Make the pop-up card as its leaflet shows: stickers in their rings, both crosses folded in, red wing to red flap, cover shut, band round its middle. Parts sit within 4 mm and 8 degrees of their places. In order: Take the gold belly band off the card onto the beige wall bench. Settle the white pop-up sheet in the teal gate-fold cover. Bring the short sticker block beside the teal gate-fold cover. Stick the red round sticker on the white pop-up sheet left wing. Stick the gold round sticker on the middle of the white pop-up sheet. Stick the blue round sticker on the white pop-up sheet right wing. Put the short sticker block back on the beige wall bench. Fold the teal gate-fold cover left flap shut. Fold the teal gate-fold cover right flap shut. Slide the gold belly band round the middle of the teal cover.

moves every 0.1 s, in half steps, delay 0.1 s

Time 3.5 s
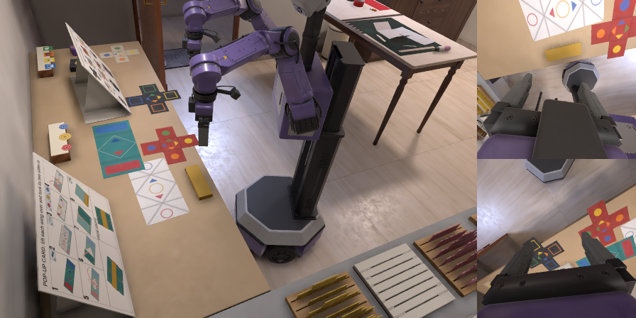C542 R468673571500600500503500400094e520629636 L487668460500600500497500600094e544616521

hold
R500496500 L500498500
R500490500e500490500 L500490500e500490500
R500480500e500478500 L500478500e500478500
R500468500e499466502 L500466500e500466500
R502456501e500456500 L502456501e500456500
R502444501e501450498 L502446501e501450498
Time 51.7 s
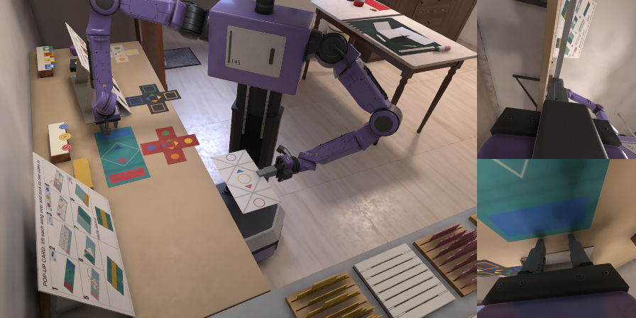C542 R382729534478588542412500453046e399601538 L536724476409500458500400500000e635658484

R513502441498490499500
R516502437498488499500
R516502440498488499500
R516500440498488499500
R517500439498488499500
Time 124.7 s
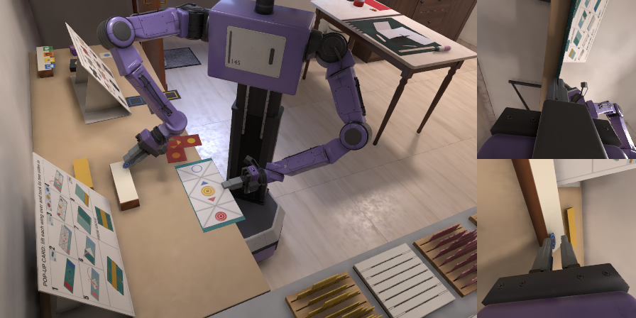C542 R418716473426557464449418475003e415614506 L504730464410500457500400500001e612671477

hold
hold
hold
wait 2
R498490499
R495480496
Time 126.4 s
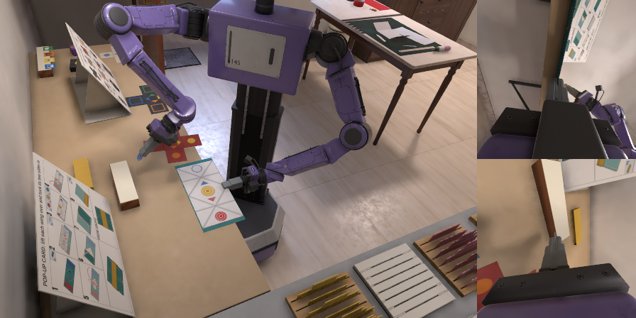C542 R438709477440574471433433468000e415609508 L504730464410500457500400500001e612671477

R661540530519502460500
R659540529521502458500
R640542525518502461500
R614542521513500468500
R569532513508500479500
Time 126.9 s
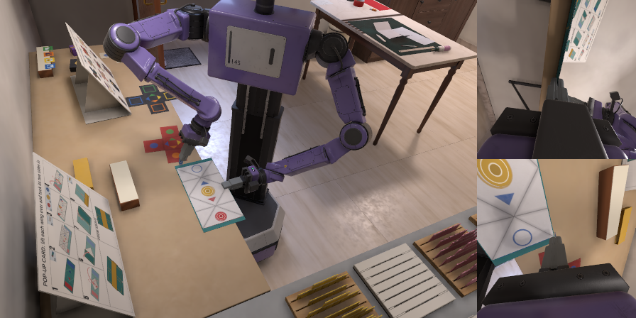C542 R470717483463591483417459461000e422622500 L504730464410500457500400500001e612671477

hold
R510506503
hold
hold
hold
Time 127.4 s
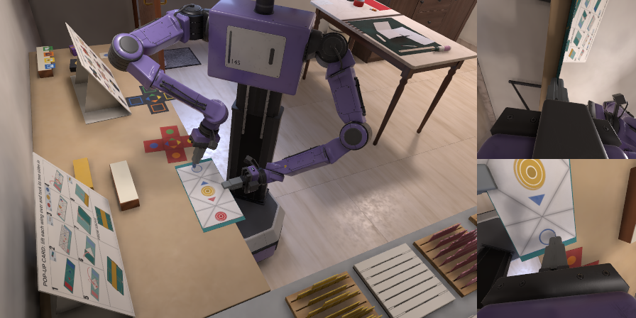C542 R477720484469594485415466460000e423625500 L504730464410500457500400500001e612671477

hold
hold
R500510500
R499520502
R499520502
R500512500500500500521
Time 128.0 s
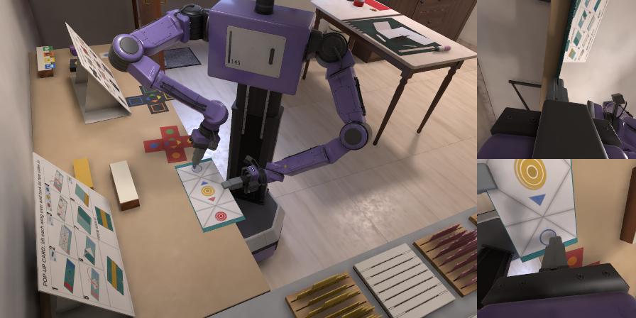C542 R477722484469594485415466460000e423626499 L504730464410500457500400500001e612671477

hold
hold
hold
R500500503501500498500
R503506502505500489500
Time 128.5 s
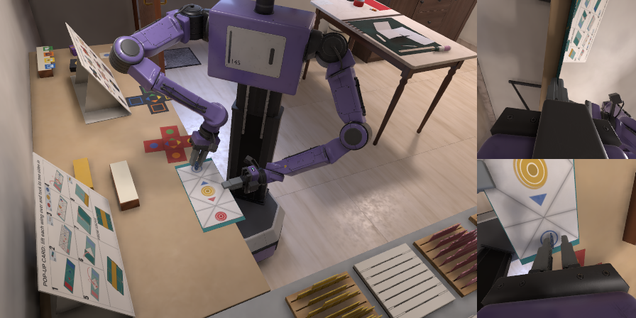C542 R477723484469594485415466460021e423627499 L504730464410500457500400500001e612671477

R508514503509500477500
R509520504513500468500
R509520504516500465500
R508520506516500465500
R508518503515500466500
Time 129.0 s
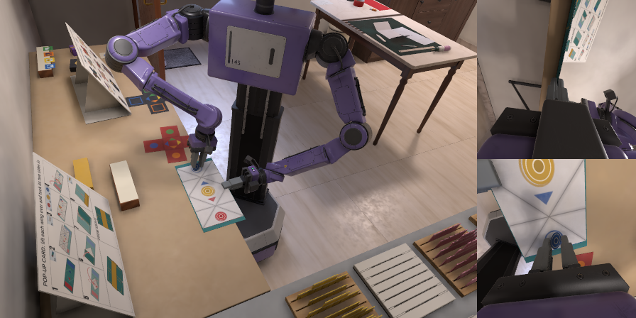C542 R479727485489599495410488458021e415631508 L504730464410500457500400500001e612671477

R506514502510500475500
hold
hold
hold
hold
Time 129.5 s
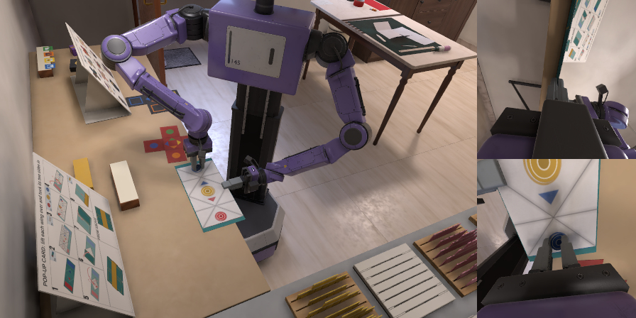C542 R479729485500600500409500458021e411632512 L504730464410500457500400500001e612671477

hold
hold
R497492500495500511500
R494486498490500525500
R492480497485500534500
R491480496484500535500e541484453
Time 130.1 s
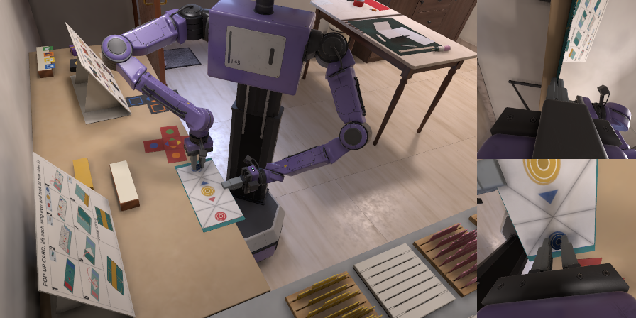C542 R479727485492600496410491458021e414631508 L504730464410500457500400500001e612671477

R492478494484500535500
R491480496484500533500
R492484497488500523500
hold
hold
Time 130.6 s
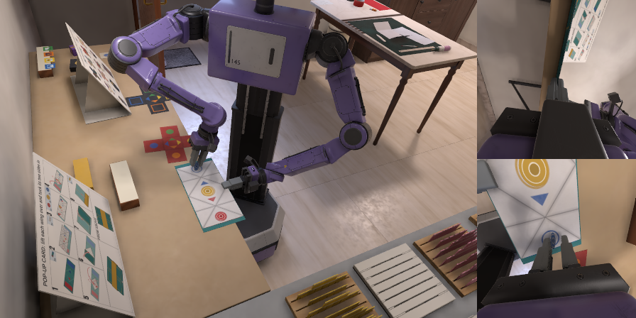C542 R477723484470594485415466460021e422627500 L504730464410500457500400500001e612670477

R500500500500500503479
hold
R500500500500500500500
hold
hold
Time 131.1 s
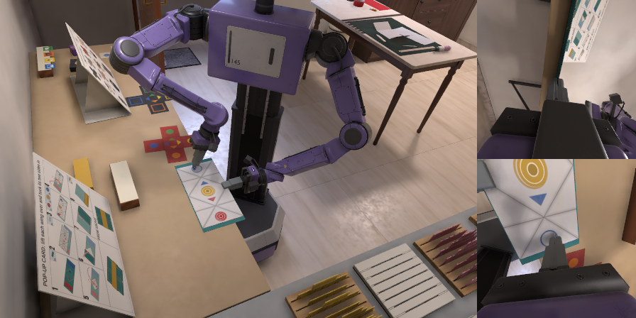C542 R477723484469594485415466460000e423627500 L504730464410500457500400500001e612670477

hold
hold
R500494500
R500488500
R500494503
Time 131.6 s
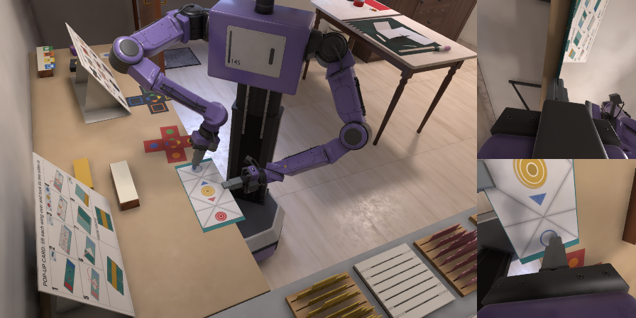C542 R477722484469594485415466460000e422627500 L504730464410500457500400500001e612670477

R501506506
hold
R500506503502500501521
hold
hold
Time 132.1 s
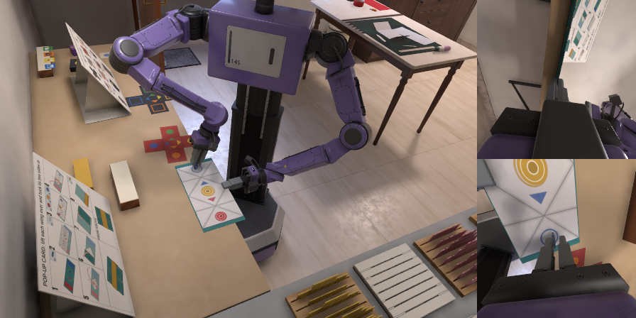C542 R477723485469594486415466460021e423627500 L504730464410500457500400500001e612670477

R500500500
R500502500500500497500
R504508501504500488500
R508514503509500477500
R509518504515500469500
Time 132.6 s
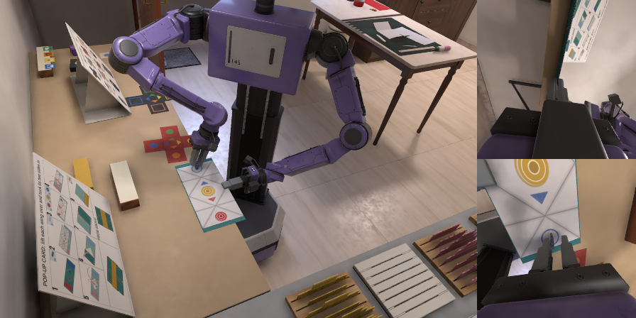C542 R478725485476596489413474459021e420628502 L504730464410500457500400500001e612670477

R508520506516500465500
R509520504516500465500
R509520504515500466500
R506514502510500475500
hold
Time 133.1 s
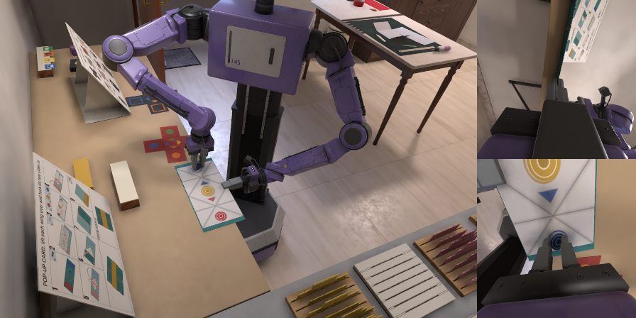C542 R479729486498600499409498458021e412633512 L504730464410500457500400500001e612670477

hold
hold
hold
hold
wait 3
R500502500
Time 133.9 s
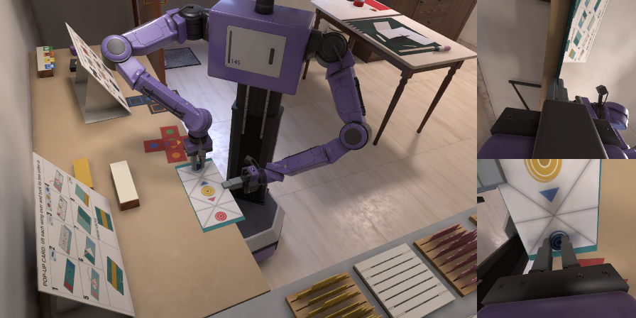C542 R479729486500600500409500458021e411633513 L504730464410500457500400500001e612670477

R500504500
R500508500
R500510500
R500510500
hold
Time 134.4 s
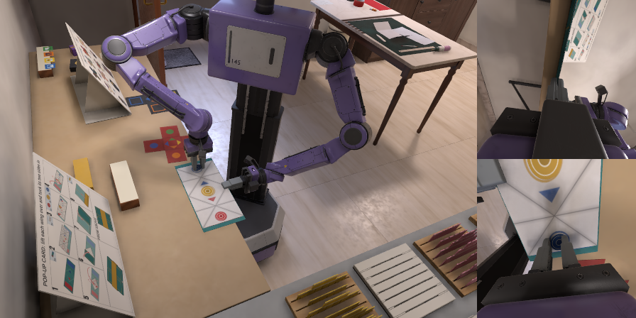C542 R480730486500600499409500458022e411633512 L504730464410500457500400500001e612670477

hold
hold
R500506500
R502506501500500500504
hold
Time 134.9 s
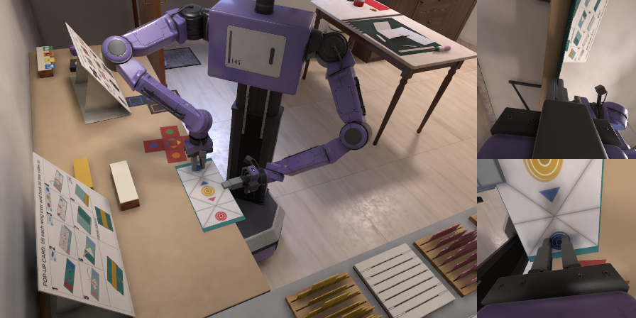C542 R480730486500600499409499458026e412634512 L504730464410500457500400500001e612670477

hold
hold
R502504501
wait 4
R502496501
R502488501
R502470501
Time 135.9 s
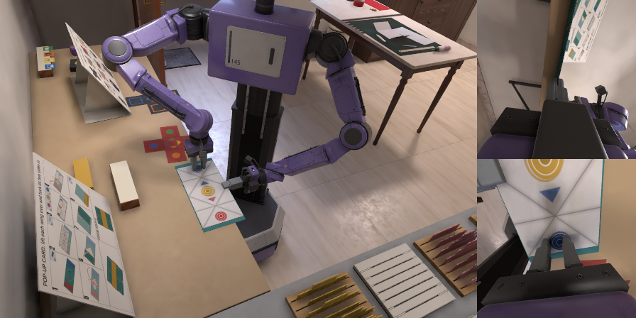C542 R480729486499600499409499458026e412633512 L504730464410500457500400500001e612670477

R500458500
R500464500
hold
hold
hold
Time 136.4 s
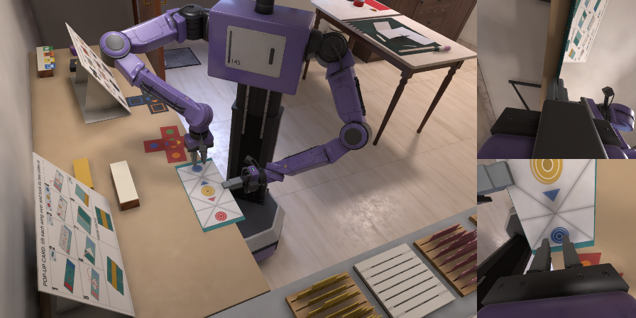C542 R480724486500600499409500458026e410630513 L504730464410500457500400500001e612670477

hold
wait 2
R468492479500500500540
R433486456500500500540
R399480432500500500540
R381478422500498500518
